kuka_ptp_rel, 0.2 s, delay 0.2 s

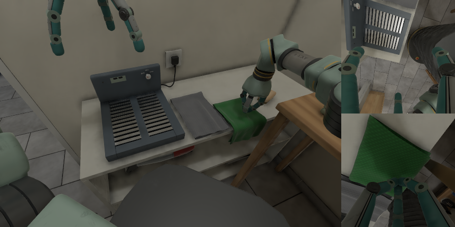R joints 97 -2 -113 35 -98 99 -42, 653 -46 678, 0 0 -100, -70 -71 0, 0, tips 0 -7 147, 6 4 147, -6 4 147. L joints 146 52 -102 103 -109 149 -95, 344 294 1004, 0 0 -100, 0 -100 0, 142, tips 0 82 147, 71 -41 147, -71 -41 147. Torso joints 87. Head 25 45. Camera 99 36 1123, 64 29 -71, 42 -91 0

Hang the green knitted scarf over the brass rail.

R: PTP_REL {A1 -0.14, A2 0.15, A3 0.04, A4 0.33, A5 -0.04, A6 -0.28, A7 0.30}
R: GRIP(43.6)
R: SET_thumb({thumb_x 0.0, thumb_y -6.3, thumb_z 0.0})
R: SET_index({index_x 8.1, index_y 4.0, index_z -0.3})
R: SET_middle({middle_x -7.0, middle_y 4.1, middle_z -0.2})
